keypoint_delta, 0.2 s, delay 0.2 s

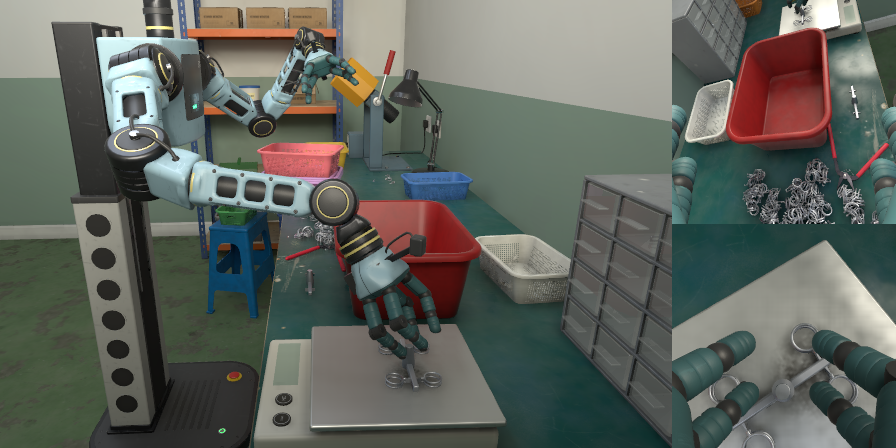R 112 370 610, 52 80 -30, -51 0 -86, 33, tips 19 -24 131, 19 25 131, -19 25 131, -19 -25 131. L -17 64 1342, 27 52 -81, -93 35 -9, 112, tips 19 66 131, 19 -66 131, -19 -66 131, -19 66 131. Camera 487, 0 32 95, 100 0 0

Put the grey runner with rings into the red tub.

R500514501502500499502500499t500500500i500500500m500500500r500500500 L499500500501500500501500500
